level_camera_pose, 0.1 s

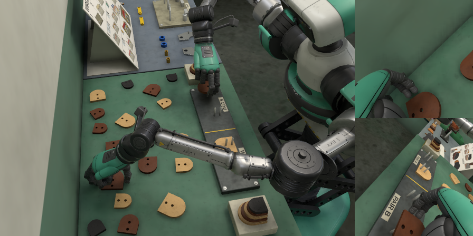R 96 695 839, -1 100 -2, 17 -1 -99, 55, tips 15 8 125, 23 79 126, 6 79 125, -9 41 60, -21 40 54. L -187 745 509, -2 100 0, 100 2 1, 63, tips 15 -7 124, 23 -85 125, 7 -85 126, -10 -40 66, -21 -39 59. Camera 1624, -1 71 70, 100 1 0
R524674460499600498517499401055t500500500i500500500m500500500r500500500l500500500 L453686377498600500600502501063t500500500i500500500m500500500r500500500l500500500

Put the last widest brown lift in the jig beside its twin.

R524676460498600498517499401041t500506500i500498500m500497500 L453688377498600500600502501055t500496500i500505500m500505500r500499499
